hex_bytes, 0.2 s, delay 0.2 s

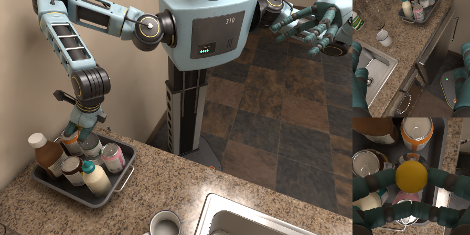R -286 496 397, -41 91 11, 26 0 97, 24, tips 19 -20 108, 19 20 109, -19 5 100, -19 -5 100. L 295 245 488, -80 54 -26, -15 23 96, 112, tips 19 66 131, 19 -66 131, -19 -66 131, -19 66 131. Camera 1608, 0 74 67, 100 0 0

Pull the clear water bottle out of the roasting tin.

800800800800800800ECD800800800800800800800800800800800800800800800800800800000800800800800800800800800800800800800
